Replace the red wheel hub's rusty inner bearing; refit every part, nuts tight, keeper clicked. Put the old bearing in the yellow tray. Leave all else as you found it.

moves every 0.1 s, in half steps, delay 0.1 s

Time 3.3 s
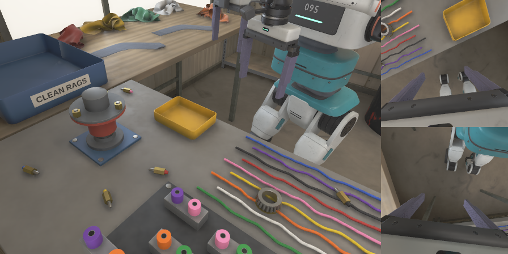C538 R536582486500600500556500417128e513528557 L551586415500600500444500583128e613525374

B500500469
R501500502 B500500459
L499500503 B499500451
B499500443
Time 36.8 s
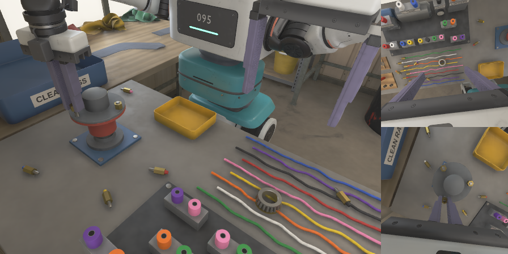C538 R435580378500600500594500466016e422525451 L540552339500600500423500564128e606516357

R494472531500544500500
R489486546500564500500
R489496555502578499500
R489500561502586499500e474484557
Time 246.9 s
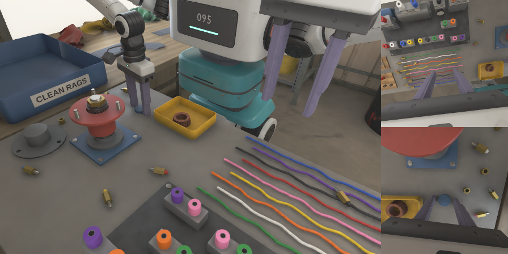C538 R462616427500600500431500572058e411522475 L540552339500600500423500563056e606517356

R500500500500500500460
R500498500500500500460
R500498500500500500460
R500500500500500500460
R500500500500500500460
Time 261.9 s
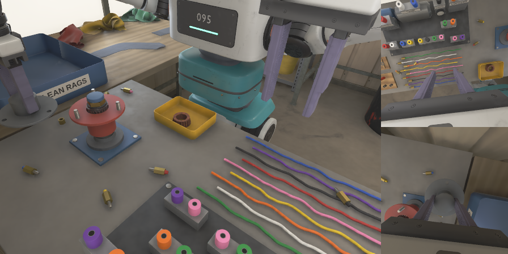C538 R402582387500600500420500559060e416523461 L540552339500600500423500563056e606517356

R574436505
R587454506500502500500
R594468505e515468504
R600478505e517472499
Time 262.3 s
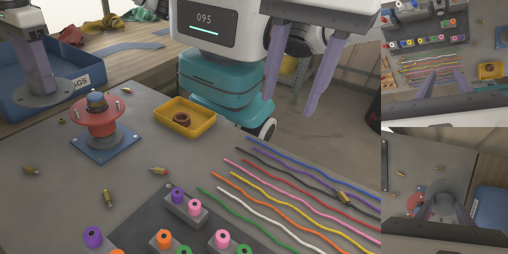C538 R423571388499600500420500560060e419516462 L540552339500600500423500563056e606517356

R598482506e517476495
R589486505e517480493
R575492502e516484491
R551510502
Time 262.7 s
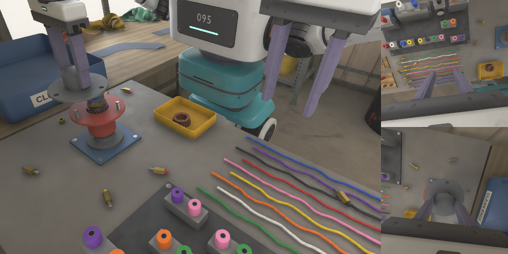C538 R440569388499600500420500560060e423511461 L540552339500600500423500563056e606517356

R529528503
R512534502
R503528501
R500514500500502500500
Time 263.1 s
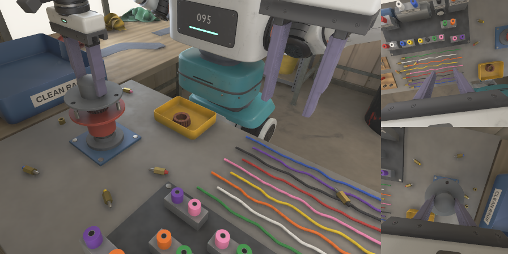C538 R444577389500600500420500560060e422513460 L540552339500600500423500563056e606517356

hold
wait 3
R501496502500498500500
hold
R501500502
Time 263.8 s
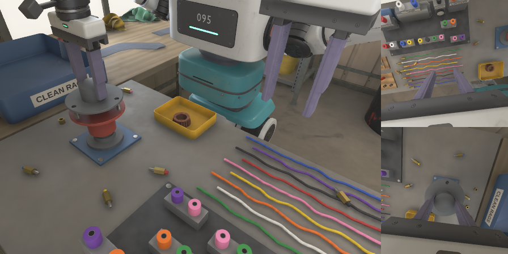C538 R444577389500600500420500560060e422514460 L540552339500600500423500563056e606517356

R501504502
R500506500
R500506500
R503506501
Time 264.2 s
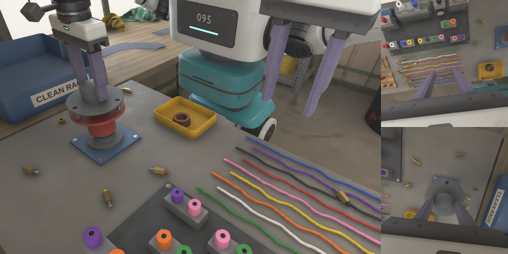C538 R444579389500600500420500560060e421514460 L540552339500600500423500563056e606517356

R503506501
R501506502
R501506502
R501506502
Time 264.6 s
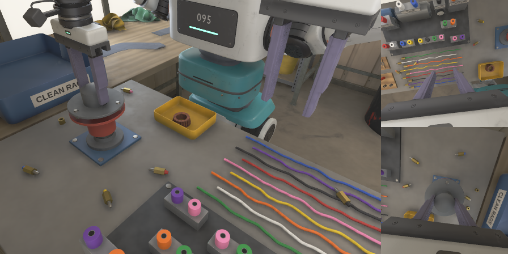C538 R444581389500600500420500560060e421515460 L540552339500600500423500563056e606517356

R500506500
R502506499
R502506499
R501504502
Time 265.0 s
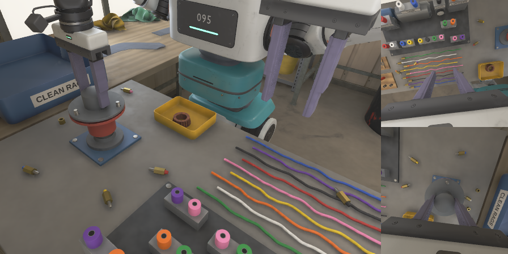C538 R444583389500600500420500560060e420516460 L540552339500600500423500563056e606517356

R501500502
R501498502502498499500
hold
hold
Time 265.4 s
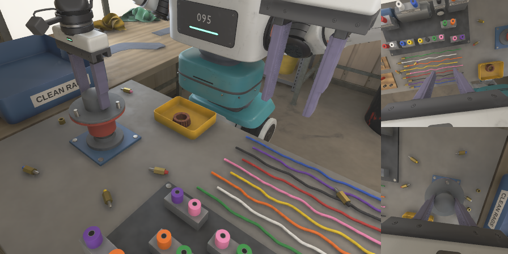C538 R444584389500600500420500560060e420516460 L540552339500600500423500563056e606517356

R500496500
R500498500500500500514
hold
hold
hold
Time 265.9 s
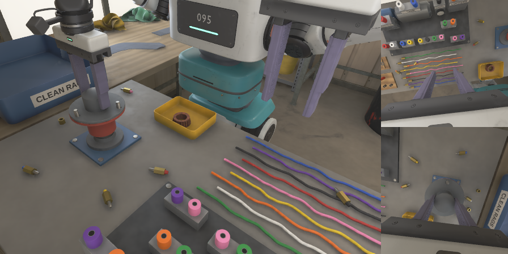C538 R444584389500600500420500560060e420516460 L540552339500600500423500563056e606517356

hold
hold
R500498500
R501486502
R500470500
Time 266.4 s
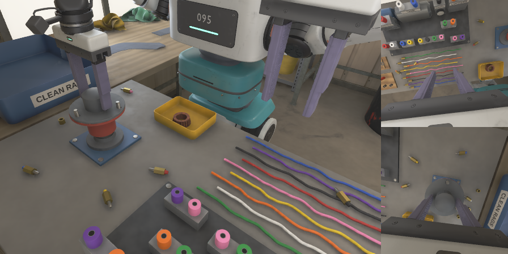C538 R444583389500600500420500560074e420516460 L540552339500600500423500563056e606517356

R498452501500496500500
R494444502502488499462
R481458511500468500500
R468482516500444500500
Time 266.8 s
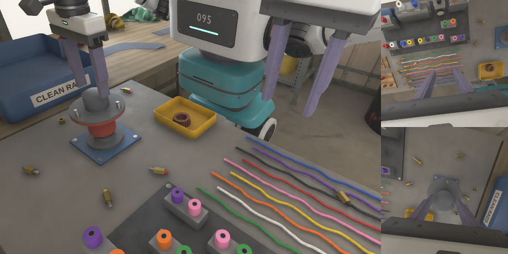C538 R443573389500600500416500554074e421513462 L540552339500600500423500563056e606517356

R455500522500426500500
R448508525500416500500e473520529
R446510527500410500500e474520531
R448512527502408499500e475524528
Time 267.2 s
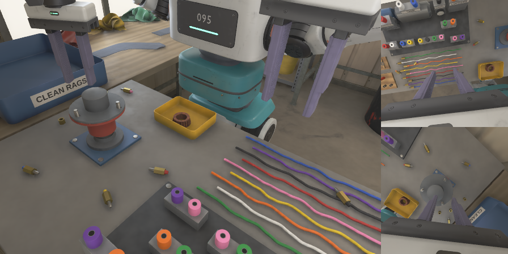C538 R433573394500600500400500500036e415518468 L540552339500600500423500563056e606517356

R448512527500408500500
R448514525500408500500
R446518527500408500500
R446524526500410500500
